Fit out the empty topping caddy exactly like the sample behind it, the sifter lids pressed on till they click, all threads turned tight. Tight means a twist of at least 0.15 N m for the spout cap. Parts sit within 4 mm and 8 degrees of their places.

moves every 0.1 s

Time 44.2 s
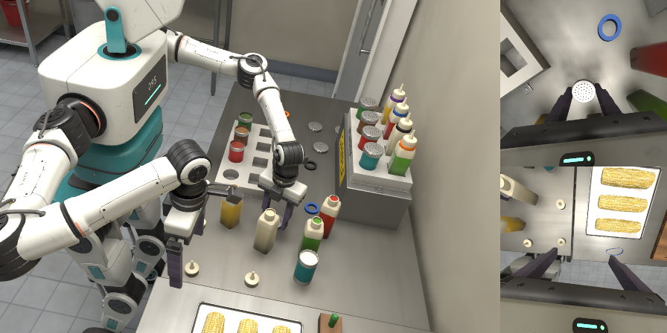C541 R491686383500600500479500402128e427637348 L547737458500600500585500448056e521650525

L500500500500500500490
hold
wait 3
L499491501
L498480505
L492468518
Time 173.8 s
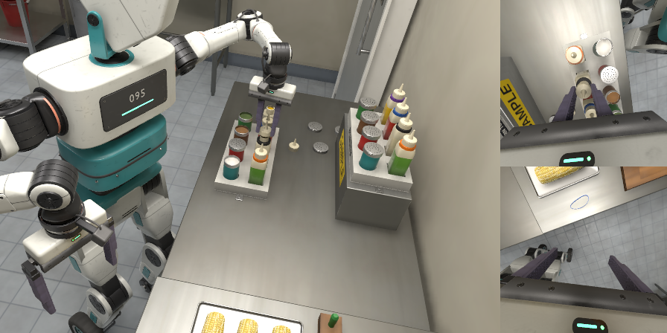C541 R442686364500600500440500420128e370637358 L537696514500600501404500528036e518641586

L500507500499500501500
L499508500
L500509500
L500508500
L500507500
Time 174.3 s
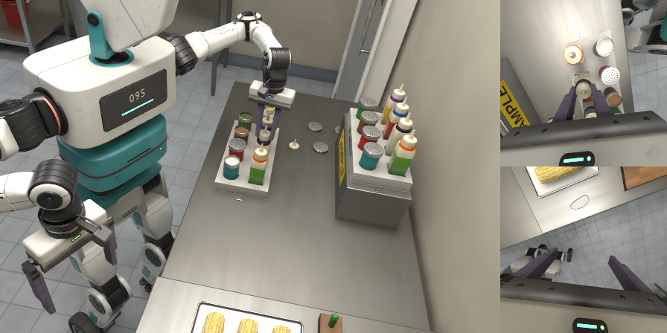C541 R442686364500600500440500420128e370637358 L537700514499600500404499528036e518642586

hold
L500503500
hold
hold
L500503500500515500500
L500504500500533500500
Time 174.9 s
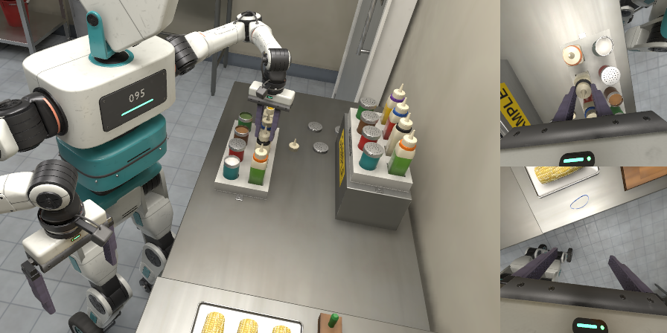C541 R442686364500600500440500420128e370637358 L536701514500600500407500536036e518642586

L500504500500546500500
L500504500499554500500
L500503500499557500500
L500503500500558500500
L501503500500558500500
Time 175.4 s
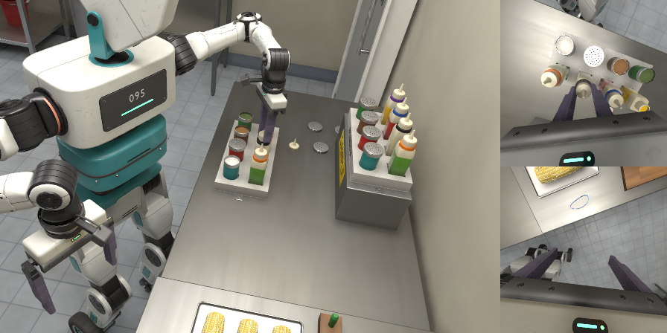C541 R442686364500600500440500420128e370637358 L536701514500600500468500595036e518642586

L501502500500558500500
L500502500500558500500
L500502500500558500500
L500502499500558500500
L500501499500558500500
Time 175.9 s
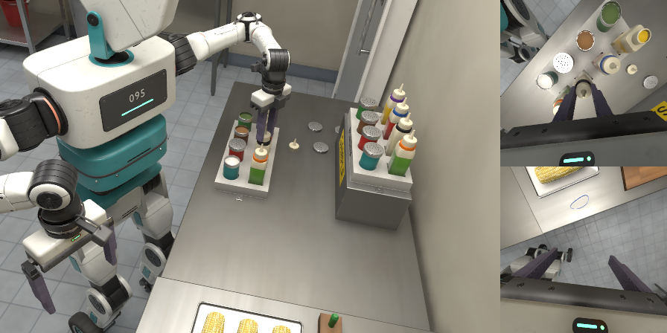C541 R442686364500600500440500420128e370637358 L536701514500600500577500564036e518643586

L500501499500558501500
L500501500500558501500
L500501500500558500500
L500501500500558500500
L500501499500558500500
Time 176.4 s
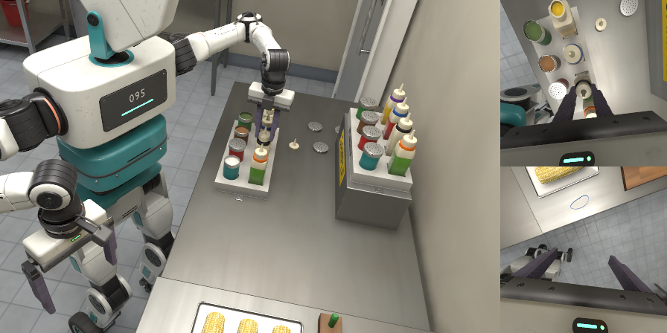C541 R442686364500600500440500420128e370637358 L537701514500600501592500461036e518643586

L499501499500558500500
L499501500500557500500
L500501500500557500500
L500501500500558501500
L500501500500558500500
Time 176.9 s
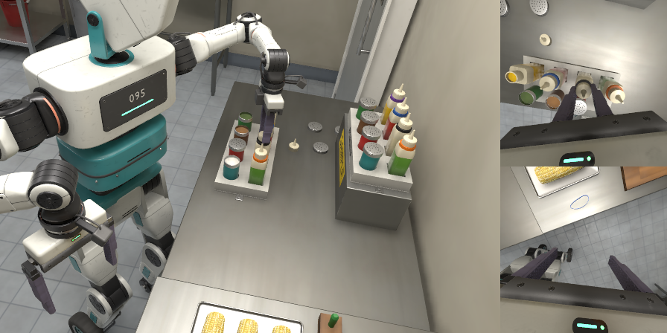C541 R442686364500600500440500420128e370637358 L536701514500600500507500400036e518643586

L499501500500557500500
L500501500500556500500
L500501500500549500500
L500501500500539500500
L500501500500522500500
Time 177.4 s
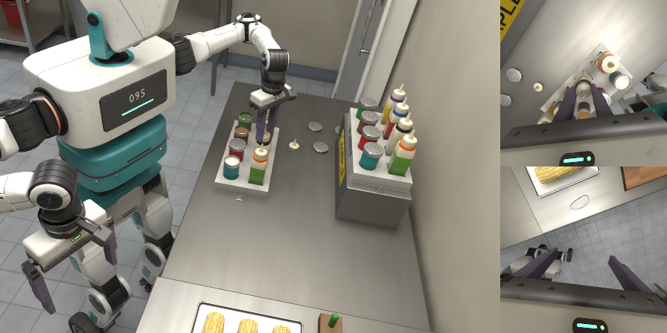C541 R442686364500600500440500420128e370637358 L536701514500600500423500436036e517644587

L500501500500507500500
hold
hold
L500501500500500500511
hold
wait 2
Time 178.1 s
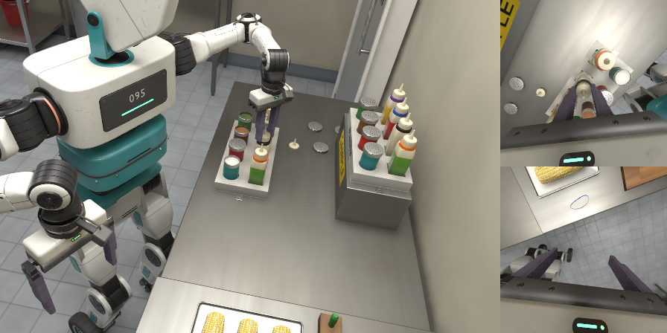C541 R442686364500600500440500420128e370637358 L536701514500600500419500442042e517643587

hold
hold
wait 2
L500499499500485500500
L500499499500469500500
L500500500500458500500
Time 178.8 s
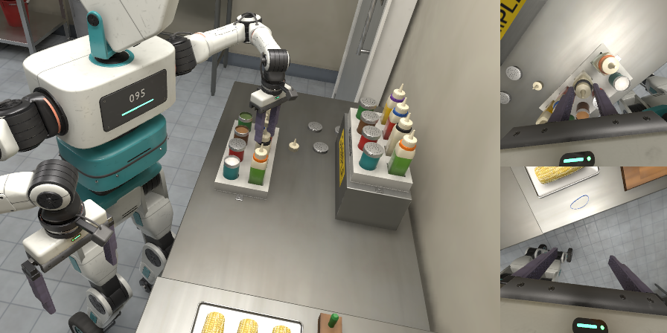C541 R442686364500600500440500420128e370637358 L536701514500600500434500424047e518643586

L500500500500450500500
L500500500500447500500
L500500500500447501500
L500500500500446501500
L500500500500446500500
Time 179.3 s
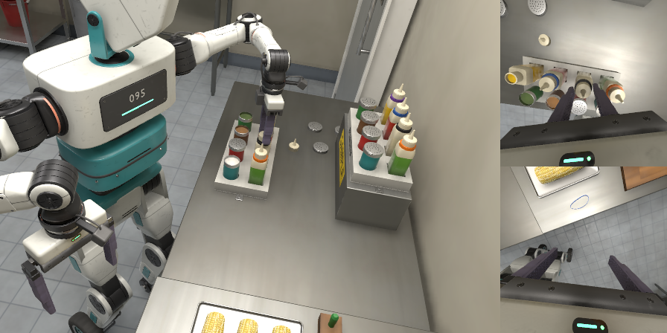C541 R442686364500600500440500420128e370637358 L536701514500600500527500404047e518643586

L500500500500446500500
L500500500500446500500
L500500500500447500500
L500500500500447500500
L500500500500446500500
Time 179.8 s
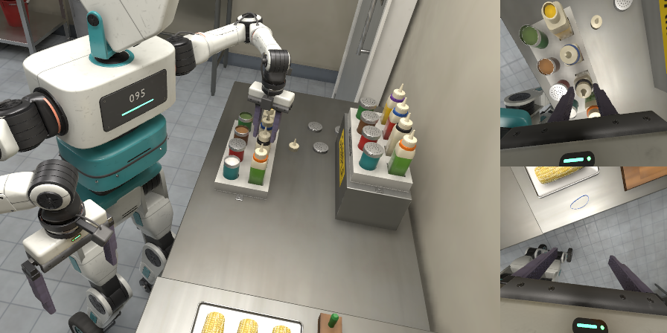C541 R442686364500600500440500420128e370637358 L536701514500600500596501473047e518643586

L500500500500446499500
L500500500500447500500
L500500500500447500500
L500500500500446500500
L500500500500447500500
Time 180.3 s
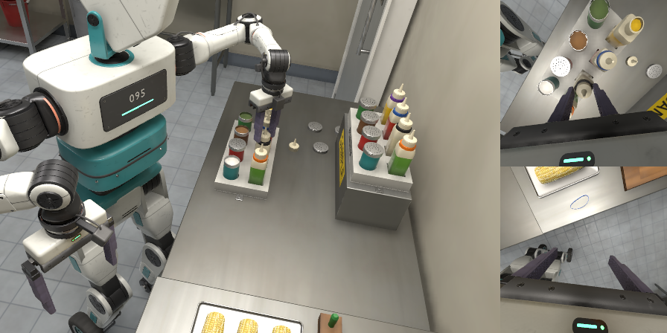C541 R442686364500600500440500420128e370637358 L536701514500600500573500568047e518644586

L500500500500454500500
L500500500500464500460
L500500500500478499460
L500500500500490499460
L500500500500497500500
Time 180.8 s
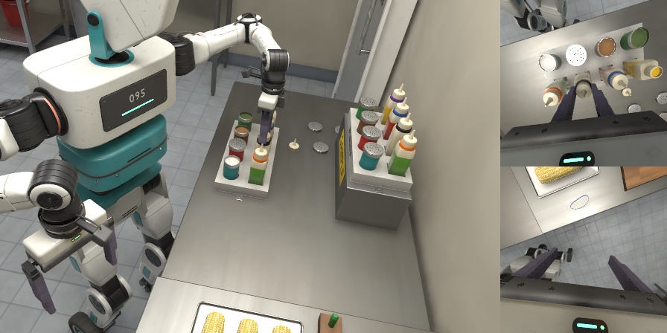C541 R442686364500600500440500420128e370637358 L536701514500600500525500597036e518644586

L500500499500499500490
L500500499500500500490
L500500500500500500490
hold
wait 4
L500500500500515500500
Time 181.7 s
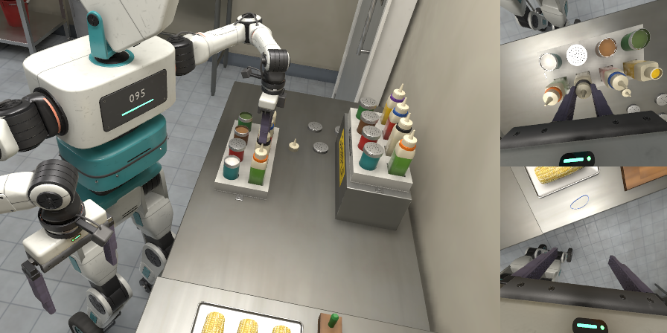C541 R442686364500600500440500420128e370637358 L536701514500600500524500597036e518644586

L500500500500531500500
L500500500500543501500
L500501500500550501500
L500501500500554500500
L500501500500555500500
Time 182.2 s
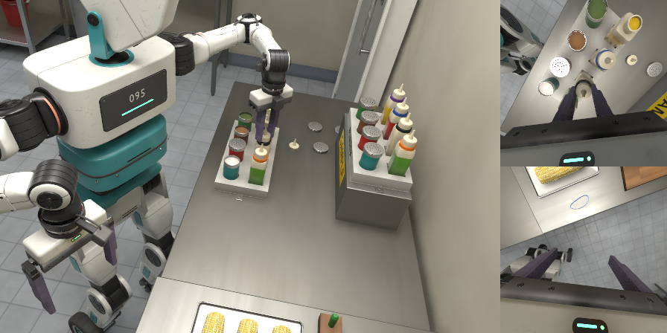C541 R442686364500600500440500420128e370637358 L536701514500600500582500558036e518644586

L501501500500554500500
L501501500500554500500
L501501500500554500500
L501501500500554500500
L501500499500554500500
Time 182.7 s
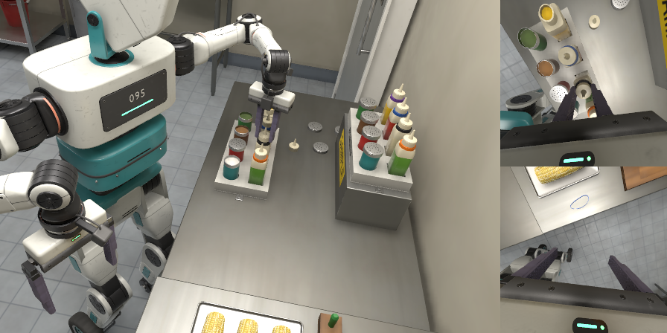C541 R442686364500600500440500420128e370637358 L537702514499600500587501450036e518644586

L500500499500554500500
L500501499500554500500
L500501499499555500500
L500501499499555500500
L500501499499554500500
